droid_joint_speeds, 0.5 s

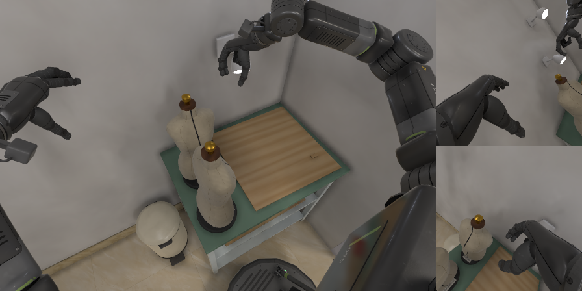R joints 103 56 -81 98 79 -76 52, 535 -251 1234, 2 21 -98, 100 -9 1, 52, tips 15 13 125, 24 80 126, 7 80 125, -10 40 66, -21 39 59. L joints 79 27 -30 63 88 -69 -32, 644 144 1316, 33 -47 -82, -47 67 -57, 96, tips 15 12 123, 21 -106 124, 4 -106 125, -13 -107 122, -28 -104 102. Torso joints 388. Base. Camera 164 170 1640, 44 -41 -80, -72 -70 -3

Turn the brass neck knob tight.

done
